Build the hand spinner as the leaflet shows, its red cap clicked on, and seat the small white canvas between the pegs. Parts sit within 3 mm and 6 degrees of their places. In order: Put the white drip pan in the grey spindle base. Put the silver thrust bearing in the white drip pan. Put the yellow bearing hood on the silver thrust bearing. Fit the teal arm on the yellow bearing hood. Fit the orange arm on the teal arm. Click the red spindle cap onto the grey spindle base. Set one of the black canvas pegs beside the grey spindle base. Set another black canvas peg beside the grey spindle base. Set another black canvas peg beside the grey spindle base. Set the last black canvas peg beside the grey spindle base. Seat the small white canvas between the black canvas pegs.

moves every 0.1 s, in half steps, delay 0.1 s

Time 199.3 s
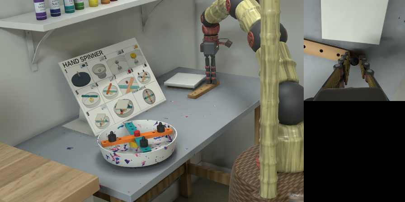C520 R557664748500600500534500594025e575565649

hold
hold
hold
hold
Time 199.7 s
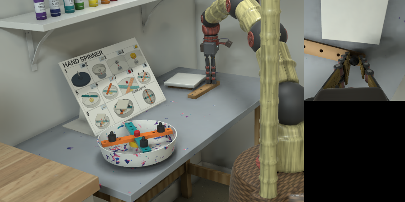C520 R557664748500600500534500594024e575565649

hold
R503486499
R503472499
R500464496502498501500
R493466485502496501500
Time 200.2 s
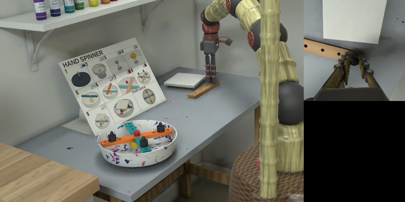C520 R557660748500600500534500594024e575562648

R481468465504490501500
R467466445508482503500
R457468426514474503500
R448470417519468505500
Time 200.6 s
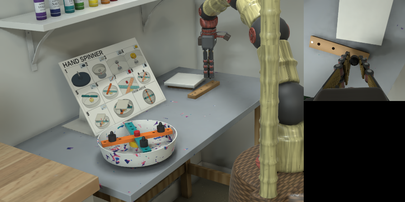C520 R551653739498600505525495597024e574549635

R445474412521464506500
R445476412523460506500
R445476412523458506500
R445478412522456504500
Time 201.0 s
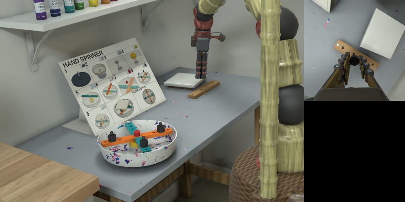C520 R539647720491597522498478598024e574534612

R445480412517454500500
R446482410510454495500
R446482410507454494500
R444486409503452491500
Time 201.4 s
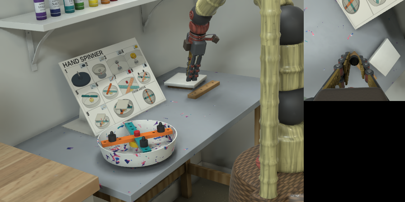C520 R528643703484594529470467589024e575528598

R444486409502450490500
R444488409503448491500
R445488407503448491500
R445490407503450491500
